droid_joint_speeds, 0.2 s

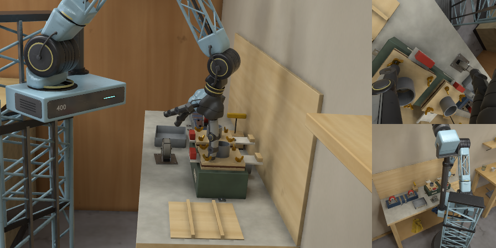R joints -20 31 4 118 12 48 -156, 487 239 171, -34 5 -94, -93 15 35, 152, tips 0 -88 178, 30 125 157, 0 91 178, -30 123 158. Torso joints 661. Camera 1332 -962 672, -57 77 -30, 79 61 6

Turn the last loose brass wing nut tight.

[0.08, -0.11, -0.10, 0.23, -0.06, -0.06, -0.40, 0.00, 0.000, -0.005, -0.001, 0.000, 0.000, 0.000, 0.000, 0.000, 0.000, 0.000, 0.000, 0.000, 0.000]
